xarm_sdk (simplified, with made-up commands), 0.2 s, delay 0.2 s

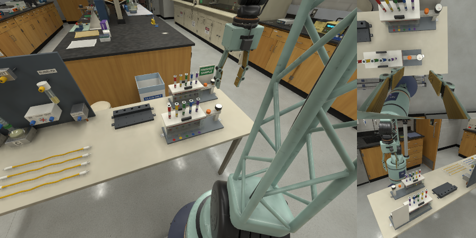R 453 -344 330, 0 0 -100, -37 -93 0, 90. Base. Camera 50 170 682, 61 -35 -71, -50 -87 0
arm.set_servo_cartesian([452.7, -344.2, 330.4, 180.0, 0.2, -21.5])
arm.set_gripper_position(435)
base.move(0.0, 0.0, 0.0)

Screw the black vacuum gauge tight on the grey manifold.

finish()
